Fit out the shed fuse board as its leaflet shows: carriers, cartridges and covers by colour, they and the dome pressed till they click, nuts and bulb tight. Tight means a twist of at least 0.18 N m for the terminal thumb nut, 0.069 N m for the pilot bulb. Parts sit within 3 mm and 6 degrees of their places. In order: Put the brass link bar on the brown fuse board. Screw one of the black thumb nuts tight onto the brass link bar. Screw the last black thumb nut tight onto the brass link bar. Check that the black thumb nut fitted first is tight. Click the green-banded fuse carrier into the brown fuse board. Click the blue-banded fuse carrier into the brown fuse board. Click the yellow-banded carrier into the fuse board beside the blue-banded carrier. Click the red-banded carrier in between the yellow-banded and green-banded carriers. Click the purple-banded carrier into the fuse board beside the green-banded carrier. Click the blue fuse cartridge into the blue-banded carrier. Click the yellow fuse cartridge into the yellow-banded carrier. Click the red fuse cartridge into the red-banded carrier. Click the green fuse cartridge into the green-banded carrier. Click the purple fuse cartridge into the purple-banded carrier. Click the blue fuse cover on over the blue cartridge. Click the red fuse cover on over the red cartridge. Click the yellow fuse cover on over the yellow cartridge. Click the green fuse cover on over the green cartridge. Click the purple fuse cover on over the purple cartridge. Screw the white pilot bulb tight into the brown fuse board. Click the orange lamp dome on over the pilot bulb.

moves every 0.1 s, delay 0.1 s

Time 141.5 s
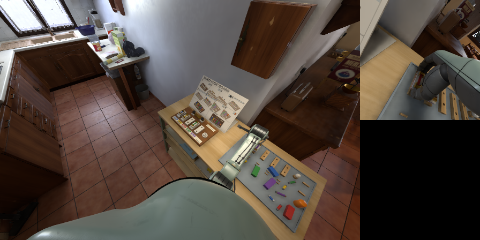C549 R621692362500600500578500562060t520516649i530595650m508595650r487549576e541655281

Rr500500497
Rr500501497
R500499500r500501497
R500495500
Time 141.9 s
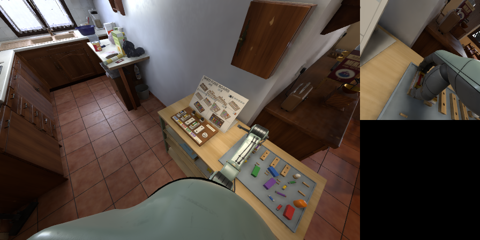C549 R621692362500600500578500562060t519516649i531595650m509595650r487549572e541655281

R500490500r500501497
R500484500
R498480501
R487476503r500501498
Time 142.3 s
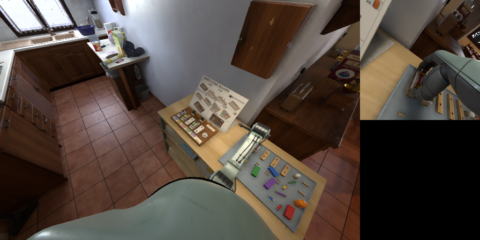C549 R621686362500600500578500562060t519516649i531595650m509595650r487550569e542654282

R474475506
R461483509
R451491512
R448497513
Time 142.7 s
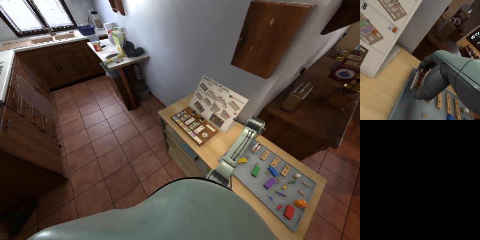C549 R605678366500600501578499562060t519516649i531595650m509595650r487551567e535657283

R448498513
R448499515
R449498517
R450498520
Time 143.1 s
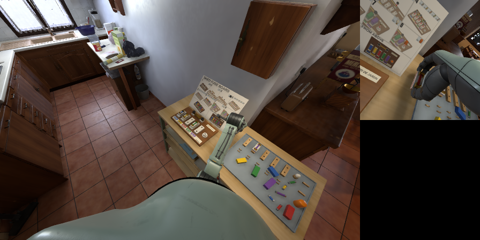C549 R582677373500600500578499562060t519516649i531595650m509595650r487551567e524660283

R452498522
R453498524
R454498526
R454498527
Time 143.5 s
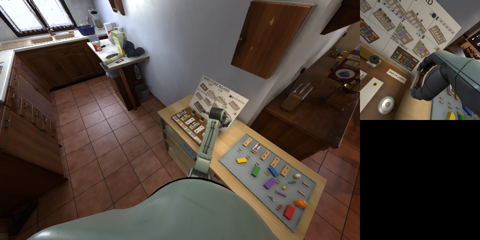C549 R561676383500600500578500562060t519516649i531595650m509595650r487551567e517659288

R454498526500499500500
R454497526
R453497526500499501500
R453498526
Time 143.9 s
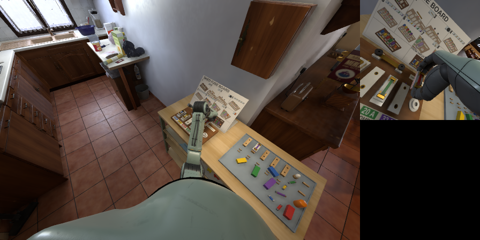C549 R544675393501600500578500563060t519516649i531595650m509595650r487551567e511657294

R454498526
R455501526
R458507524
R471515517
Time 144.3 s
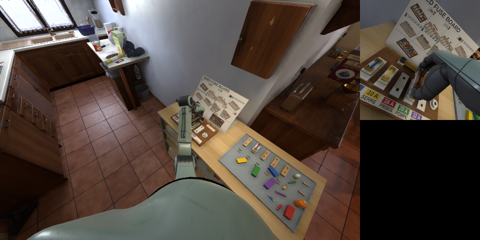C549 R521676406500600499578500563060t519516649i531595650m509595650r487551567e501651304

R486520508t504533494
R496514502
R500505499
hold
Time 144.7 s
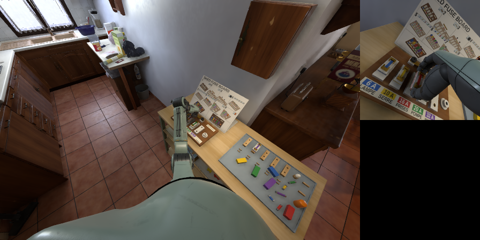C549 R517682408500600500577500563060t520516649i531595650m509595650r487551567e499651304

hold
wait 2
R500499500
hold
hold
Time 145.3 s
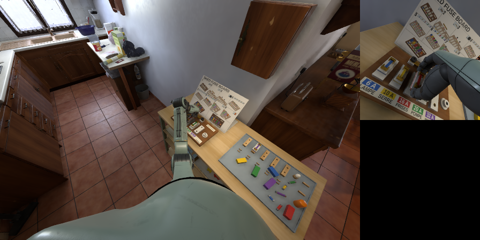C549 R517682408500600500577500563060t520516649i531595650m509595650r487551567e499651303

Rt502534493i498483498
R500501500
R501504500
R501507500
R501507500
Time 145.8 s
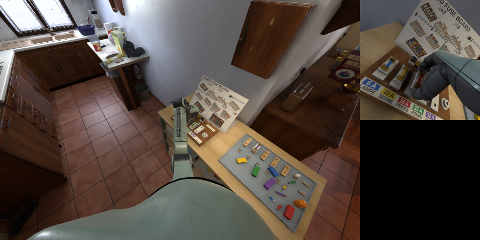C549 R517683408500600500577500563060t520516649i531595650m509595650r487551567e499651303

R501506501
R500506501
R500507499
R500509499
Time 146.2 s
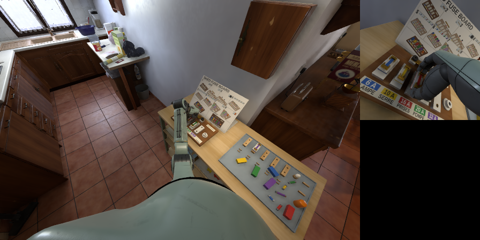C549 R518686409500600500577500563060t520516649i531595650m509595650r487551567e500651303

R500510500
R500510500
R501513499t501534493m499485497
R501515499
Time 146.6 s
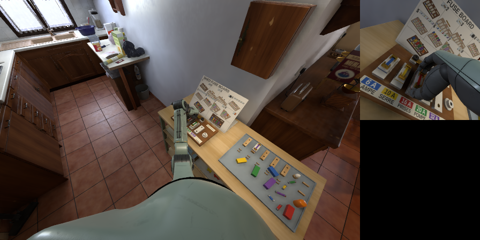C549 R518687409500600501577500563060t520516649i531594650m508594649r487551567e500651303

R501515499
R500512499
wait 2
R500508499t501517498i500492499m500492498
R500503499t501500500i500500501m500499500
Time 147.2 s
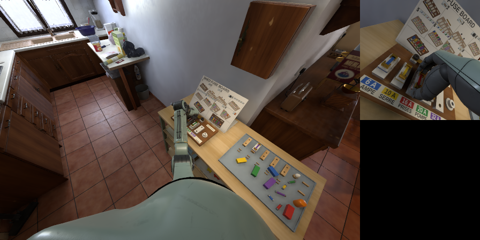C549 R518688409500600501578500563060t519516649i530594650m508595650r487551567e500652303

R500502499t500499500i500501500m500501500
R500500499
R500493499t499500500i500501500m500501500
R502484499i500501500m500501500
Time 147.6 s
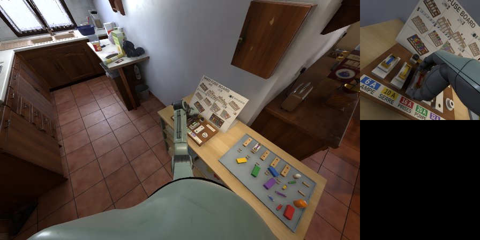C549 R518688408500600500577500563064t520513649i531596650m508596650r487551567e499651302

R509476493t500495500i500504500m500504500r500500501
R519473486t500493500i500508500m500508500r500498506
R530482477t500491500i500510500m500510500
R540493471t500492500i500510500m500510500r500499506
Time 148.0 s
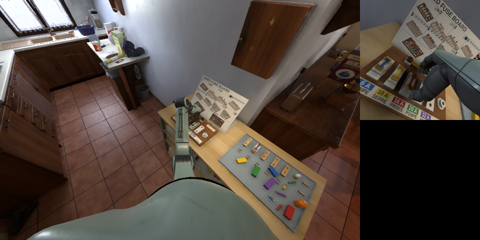C549 R523677404500600501577500563075t519508649i531602650m508602650r487550570e503653300

R543500468r500499507
R544502468r500499506
R544502469
R545502471r500500502
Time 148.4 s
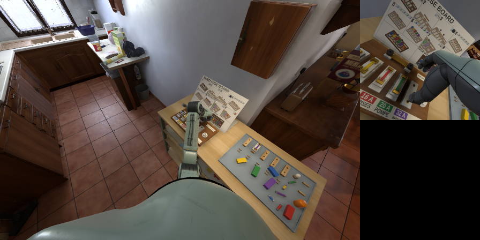C549 R542677390500600500577500563089t519502649i531610650m508610650r487548578e510659290

R546502473
R547502474
R548502476
R549501478
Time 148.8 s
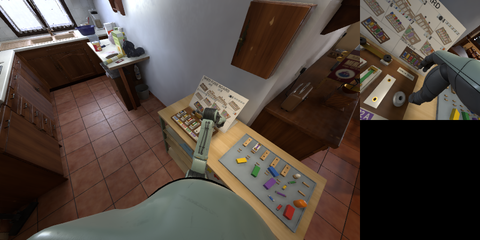C549 R563678378499600500577500563089t519502649i531610650m508610650r487549580e518661284

R549501479
R550502480
R550502481
R549501480
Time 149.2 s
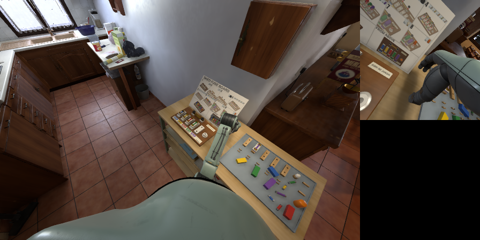C549 R582679370499600500577501563089t519502649i531610650m508610650r487549580e524661281

R549501480
R550501480
R550501480
R549502480
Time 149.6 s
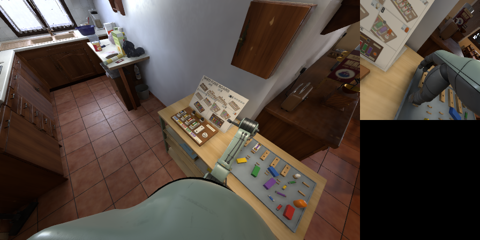C549 R607679361499600500577501563089t519502649i531610650m508610650r487549580e537657280

R549502480
R547504481
R537508485
R524511490
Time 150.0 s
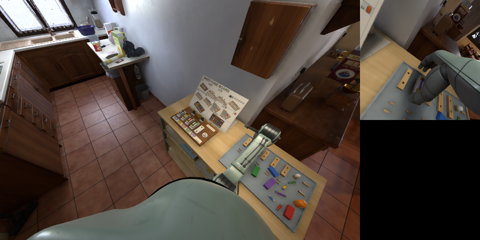C549 R628681352499600500577501563089t519502649i531610650m508610650r487549580e547653278

R510509496
hold
hold
hold
